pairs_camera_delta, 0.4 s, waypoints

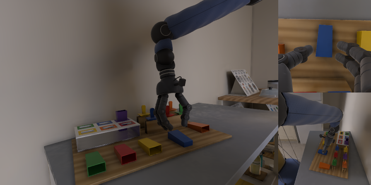R 139 116 566, 14 98 -15, -92 8 -39, 52, tips 0 -38 176, 15 37 178, -15 36 178. Camera 256, -5 -99 -11

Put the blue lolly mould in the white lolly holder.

position x=+1 y=+34 z=+7 rotation rx=+0.4 ry=+0.4 rz=+0.4 grip=-1 index index_x=+0 index_y=+0 index_z=+0 middle middle_x=+0 middle_y=+0 middle_z=+0
